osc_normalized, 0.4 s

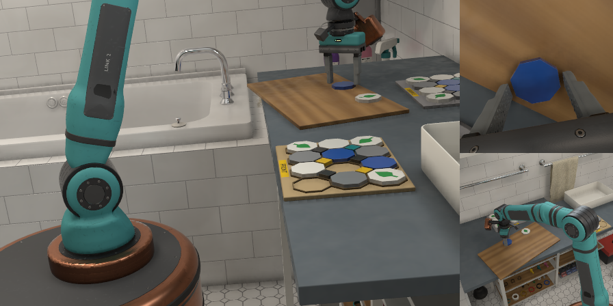R 750 22 32, 0 0 -100, -65 76 0, 65. Camera 16 -1504 415, 24 92 -32, 95 -29 -9

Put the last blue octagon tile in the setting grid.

[-0.006, 0.002, -0.009, 0.000, 0.000, 0.000, 0.55]
